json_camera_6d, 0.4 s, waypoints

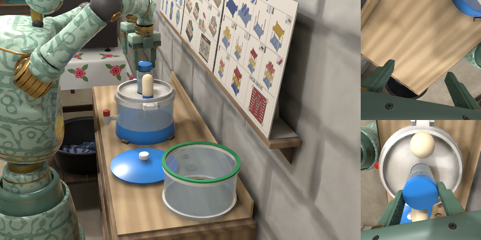R -131 -202 1708, -2 90 44, 89 -18 43, 56. L -196 -304 1989, -2 90 43, -74 28 -61, 90. Base. Camera 848, 2 -90 -44
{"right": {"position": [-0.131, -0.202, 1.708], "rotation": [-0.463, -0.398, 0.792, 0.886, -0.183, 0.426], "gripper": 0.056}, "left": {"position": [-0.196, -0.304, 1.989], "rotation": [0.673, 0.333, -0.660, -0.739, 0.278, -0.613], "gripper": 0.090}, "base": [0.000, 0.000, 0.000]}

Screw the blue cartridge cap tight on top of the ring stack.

{"right": {"position": [-0.132, -0.201, 1.710], "rotation": [-0.470, -0.404, 0.785, 0.882, -0.188, 0.432], "gripper": 0.067}, "left": {"position": [-0.195, -0.304, 1.989], "rotation": [0.673, 0.333, -0.661, -0.739, 0.278, -0.613], "gripper": 0.090}, "base": [0.000, 0.000, 0.000]}
